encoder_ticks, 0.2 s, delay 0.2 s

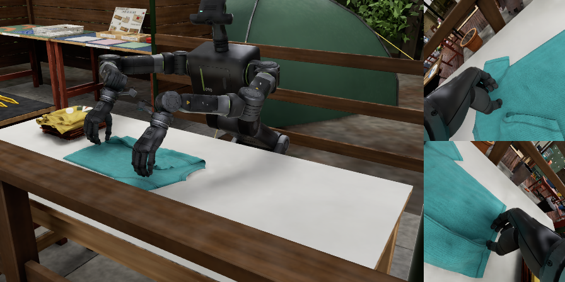R joints 107 35 -90 88 62 -71 58, 661 -151 30, -3 0 -100, 100 0 -3, 29, tips 15 25 124, 21 69 125, 4 69 125, -13 70 122, -28 72 109. L joints 97 18 -70 53 54 -69 34, 765 148 28, -1 0 -100, -100 0 1, 27, tips 15 -26 124, 21 -68 126, 4 -68 125, -13 -69 122, -28 -71 110. Torso joints 130. Base. Camera 1673 985 600, -78 -51 -36, -55 84 1
3264,2448,1018,3053,2754,1246,2710,29,15,25,124,21,69,125,4,69,125,-13,70,122,-28,72,109,3156,2257,1250,2656,2664,1263,2437,27,15,-26,124,21,-68,126,4,-68,125,-13,-69,122,-28,-71,110,130,0,0,2048

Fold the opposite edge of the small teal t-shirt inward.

3279,2439,1032,3020,2763,1245,2681,33,15,23,124,21,70,125,4,70,125,-13,71,122,-28,73,109,3182,2222,1260,2584,2668,1271,2405,29,15,-25,124,21,-68,125,4,-69,125,-13,-69,122,-28,-71,110,130,0,0,2048
